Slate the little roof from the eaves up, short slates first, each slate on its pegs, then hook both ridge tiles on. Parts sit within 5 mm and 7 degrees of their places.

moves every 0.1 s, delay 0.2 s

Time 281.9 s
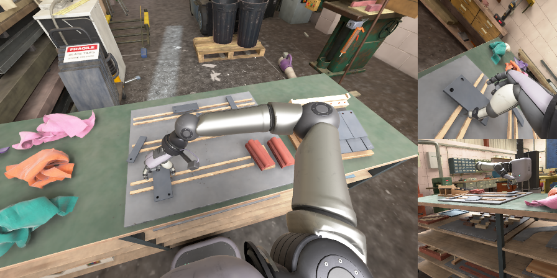C553 R462617303494599489403492476045t513500604i513578605m505536562r492534555e559564312 E486553

R499506498
R500503498502500499500
R500501499
hold
hold
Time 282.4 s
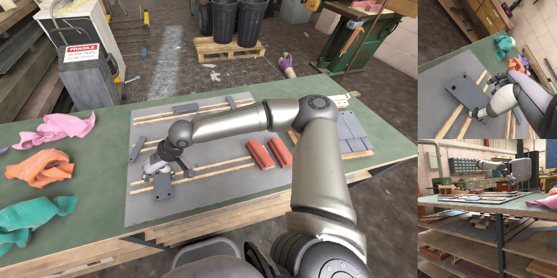C553 R461619302499600500403499477045t513500604i513578605m505536562r492534555e556560312 E486553

R499508499
R500516499500499500500
R500519499
R500516499
R499511499
R499507499
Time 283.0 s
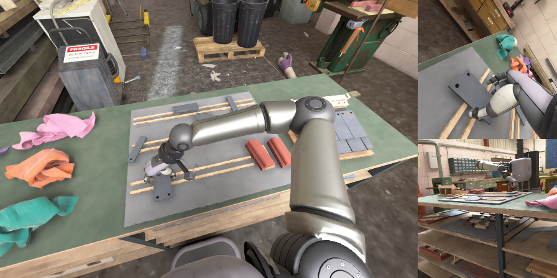C553 R461624302500600500403500476045t513500604i513578605m505536562r492534555e555562313 E486553

hold
hold
hold
Rt500504500i500496500
Rt500505500i500495500
hold
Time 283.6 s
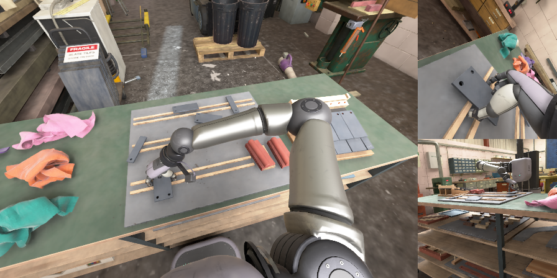C553 R461626302500600500403500475045t513500604i513578605m505536562r492534555e555563313 E486553

Rt500504500i500495500
Rt500504500i500501500
Ri500501500
Ri500496500
Rt500510500i501486500m500500498r500500498
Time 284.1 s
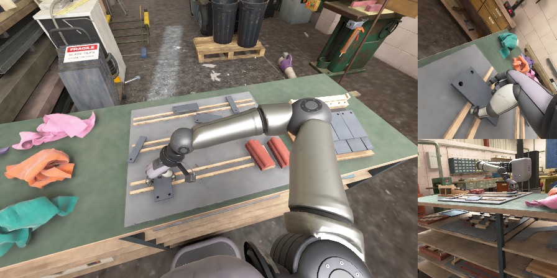C553 R461626302500600500403500475038t513505604i513574605m505536562r492534555e555563313 E486553

Rt501518499i502479498m500500497
Rt501520498i502479498r500500497
Rt501522497m500500497
Ri501480497m500500497r500500498
Rr500500498
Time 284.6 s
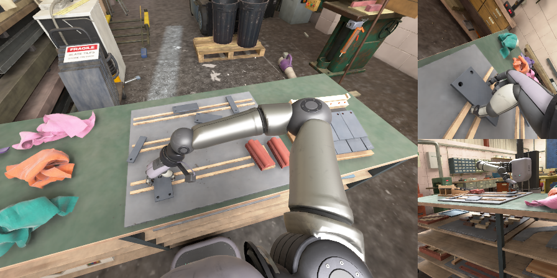C553 R461626302500600500403500475035t513506605i513571606m505536559r492534553e555563313 E486553

Rm500500497r500500498
hold
R500497501m500500498r500500498
R501494503
R505490508500502500500m500501498r500500498
R510486515500505500500
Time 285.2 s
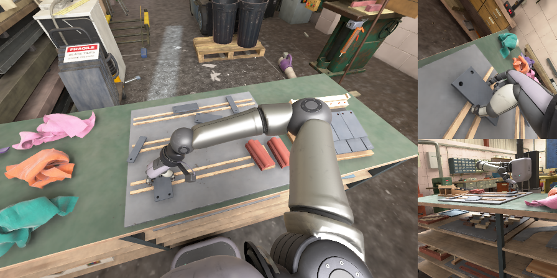C553 R461626303500600499403500475034t513507604i513572605m505536555r492534549e555563313 E486553

R517483523500511500500
R523482531499517500500t502521498m500501499r500501499e527493489
R529482536499524500500e532494486
R534482540499530499500
R540482542499533499500
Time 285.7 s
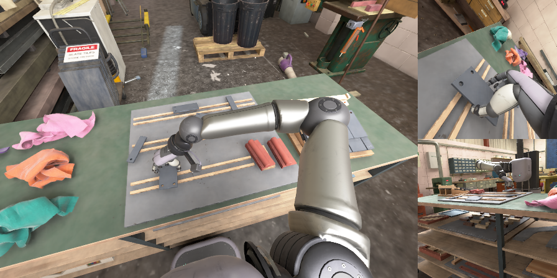C553 R467620311499600499401499489035t513507605i513572605m505538553r492534548e561561310 E486553

R544482544499535500500t501521497r499501499
R549482544499535500500
R552482544499535500500e536500474
R555482543499534500500
R557482542499533501500
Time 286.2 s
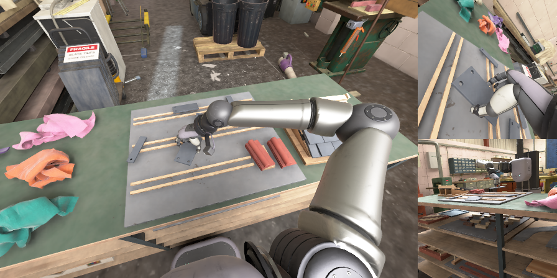C553 R485613329499600497407500536035t513507605i513572605m505538553r491536547e576558302 E486553

R560482540500532501500
R562482538500531500500
R564482536499531500500
R565482534499531500500
R567483531499531501500
